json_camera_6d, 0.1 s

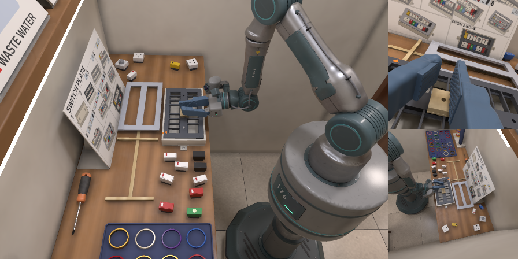R -45 -92 1110, -99 10 9, -2 -76 64, 16. Base. Camera 1731, 4 -65 -76
{"arm": {"position": [-0.045, -0.092, 1.110], "rotation": [-0.138, -0.637, -0.758, -0.018, -0.764, 0.645], "gripper": 0.016}, "base": [0.000, 0.000, 0.000]}

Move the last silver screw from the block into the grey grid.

{"arm": {"position": [-0.044, -0.123, 1.137], "rotation": [-0.142, -0.635, -0.759, -0.016, -0.765, 0.644], "gripper": 0.016}, "base": [0.000, 0.000, 0.000]}
